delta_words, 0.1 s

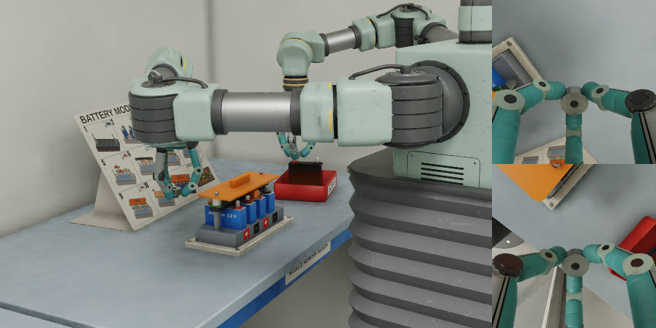R 111 373 1674, 0 100 0, 26 0 97, 21, tips 0 -18 146, 17 9 146, -15 9 146. L -150 377 1370, 0 100 0, -46 0 -89, 21, tips 0 18 146, 16 -9 145, -16 -9 145. Base. Camera 1392, -1 23 97, 100 2 0

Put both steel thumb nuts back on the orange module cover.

R left 17 up 33 near 7 ccw 22 close 15t500514493i480488488m519491489 L right 42 up 16 away 52 ccw 11 close 15t500486493i483510491m517510490 B500500500
